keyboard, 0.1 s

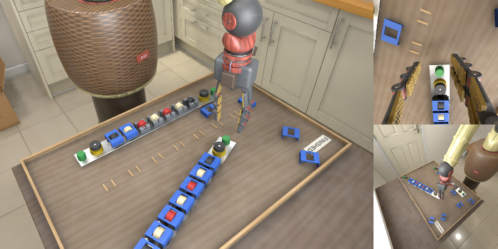R 104 523 598, -1 100 0, 86 1 -51, 59. Base. Camera 599, -1 67 74, 100 2 0

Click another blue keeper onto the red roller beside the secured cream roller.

> d28 q2
